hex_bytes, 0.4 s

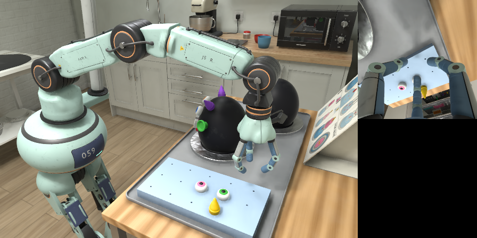R 181 458 589, 0 100 -1, 0 -1 -100, 47, tips 0 -31 147, 27 16 146, -28 16 146. Base. Camera 561, -2 47 88, 100 4 0

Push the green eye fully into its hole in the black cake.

800800800800800800AC880080080080080080080080080068952B800
